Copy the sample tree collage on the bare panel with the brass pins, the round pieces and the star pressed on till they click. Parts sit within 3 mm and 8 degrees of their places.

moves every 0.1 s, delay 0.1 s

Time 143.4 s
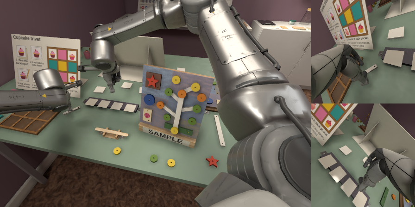C542 R448605389500600501482499598022t515524622i517577624m507547580r489543571e532517358 L397623378500600500562500422011t516469622i518430624m507453580r489457571e393538276 E464542

R491506456499480500500
R496506455500481501500
R502507452500481500500e505496499
R507508449499481500500e506496499
R512508447499480500500
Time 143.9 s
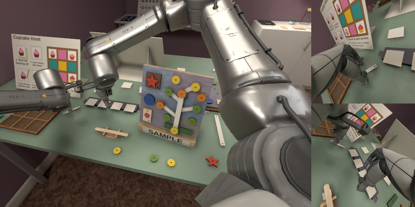C542 R447609365500600501448500586022t515524622i517577624m507547580r489543571e534515358 L397623378500600500562500422011t516469622i518430624m507453580r489457571e393538276 E464542

R516508447499480500500
R518510448499481500500
R519511450500481500500
R519511453500481499500e505503502
R519512456499480499500e504504502
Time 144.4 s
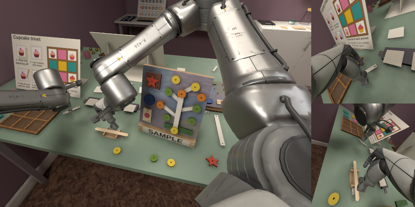C542 R456615339500600501422499562022t515524622i517577624m507547580r489543571e539515359 L397623378500600500562500422011t516469622i518430624m507453580r489457571e393538276 E464542

R518512462499480499500e505505502
R516512468499480500500e506507502
R513512476500482500500
R508510484500485500500
R504507491499489500500
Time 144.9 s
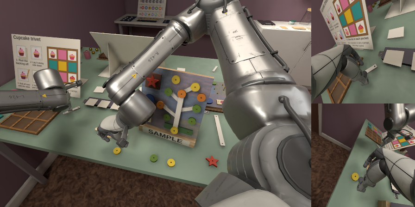C542 R464621324500600501406500533022t515524622i517577624m507547580r489543571e542518360 L397623378500600500562500422011t516469622i518430624m507453580r489457571e392538276 E464542

R502505495499492500500
R501503498500495500500
hold
hold
hold
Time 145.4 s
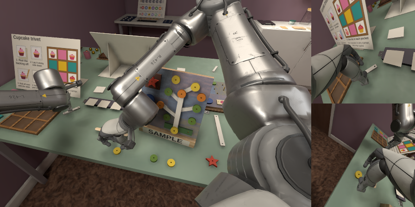C542 R464623324500600500403500525022t515524622i517577624m507547580r489543571e543519360 L397623378500600500562500422011t516469622i518430624m507453580r489457571e393538276 E464542

hold
hold
L499499498
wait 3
L500507498
L501515497
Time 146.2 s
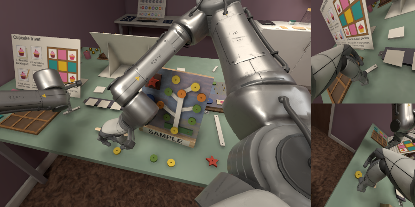C542 R464623324500600500403500525022t515524622i517577624m507547580r489543571e543519360 L396624378500600500562500422011t516469622i518430624m507453580r489457571e392539276 E464542

L501516497
L500511498
L500508498
L500506498
hold
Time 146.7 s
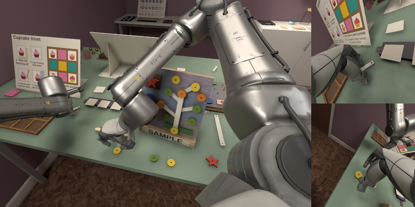C542 R464623324500600500403500525022t515524622i517577624m507547580r489543571e543519360 L397630378500600500562500422011t516469622i518430623m507453580r489457571e392544277 E464542

hold
L500501499500499500500t500498500i500501501
Lt501495500i501504501
L500501498500500500500
Lt501495500i501504500
Lt501495500i500505500
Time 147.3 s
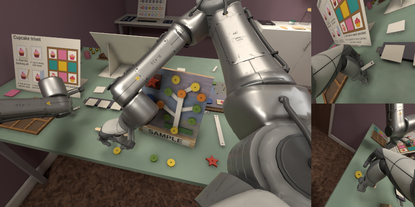C542 R464623324500600500403500525022t515524622i517577624m507547580r489543571e543519360 L396630378500600500563500422005t517465622i519433623m507453580r489457571e392544277 E464542

Lt501495500
Lt501495500i500504501
Lt500498499i500501499m500500499r500500499
Lt500496498i500504498m500500497r500500497
Lt500496498m500500496
